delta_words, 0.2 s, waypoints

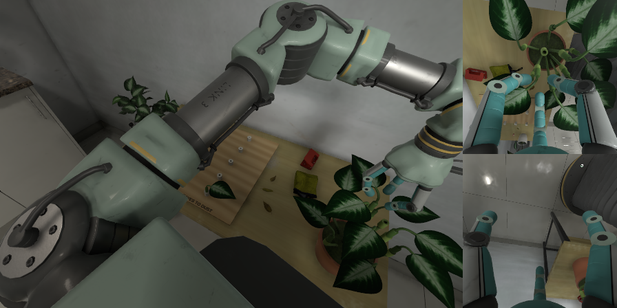R 474 500 -182, 0 100 0, -65 0 76, 142, tips 0 -82 147, 71 41 147, -71 41 147. L 342 383 237, -2 100 -2, 11 -2 -99, 32, tips 0 24 147, 21 -12 147, -20 -12 147. Base. Head 40 46. Camera 700, 0 72 69, 100 0 0

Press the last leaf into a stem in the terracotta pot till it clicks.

R right 0 L left 27 up 47 away 11 tipaway 1 ccw 11 open 1t500500500i500500500m500500500 B500500500
